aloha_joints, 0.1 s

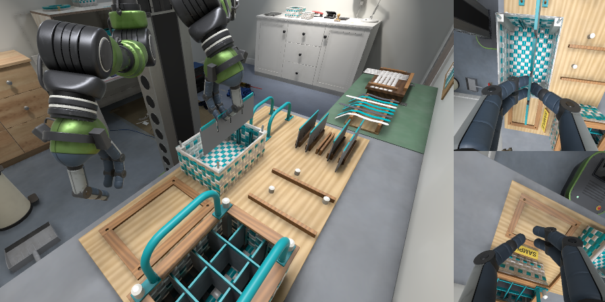R joints 43 3 107 -12 -72 -162, 402 -550 963, 0 0 -100, -49 87 0, 12, tips 0 -15 145, 12 14 147, -12 14 147. L joints -57 36 67 -29 -86 -127, 451 -265 1006, -11 6 -99, 99 0 -11, 0, tips 0 8 144, 12 -7 146, -12 -7 146. Torso joints 736. Base. Camera 758 -616 1273, -50 59 -64, 77 63 -3
[-0.994, 0.625, 1.173, -0.514, -1.497, -2.209, 0.00, 0.000, 0.008, 0.144, 0.012, -0.007, 0.146, -0.012, -0.007, 0.146, 0.747, 0.048, 1.873, -0.211, -1.254, -2.834, 0.09, 0.000, -0.015, 0.145, 0.012, 0.014, 0.147, -0.012, 0.014, 0.147, 0.736, 0.000, 0.000, 0.000]

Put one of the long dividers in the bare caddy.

[-0.996, 0.622, 1.160, -0.513, -1.482, -2.202, 0.00, 0.000, -0.005, 0.138, 0.012, 0.004, 0.141, -0.012, 0.004, 0.141, 0.747, 0.048, 1.873, -0.210, -1.255, -2.834, 0.10, 0.000, -0.016, 0.145, 0.012, 0.014, 0.147, -0.012, 0.014, 0.147, 0.736, 0.000, 0.000, 0.000]
